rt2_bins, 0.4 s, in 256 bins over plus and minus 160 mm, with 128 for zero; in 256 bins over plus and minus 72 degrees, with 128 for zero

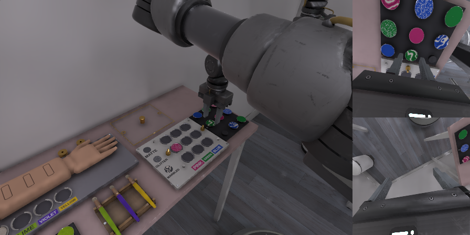R 506 -279 229, 0 0 -100, 0 100 0, 110. L 485 103 46, 0 0 -100, -96 -30 0, 43. Base. Camera 20 497 521, 69 -37 -63, -45 -89 2

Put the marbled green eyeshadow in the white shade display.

0 128 128 128 128 128 128 0 128 128 115 128 128 128 156 128 128 128
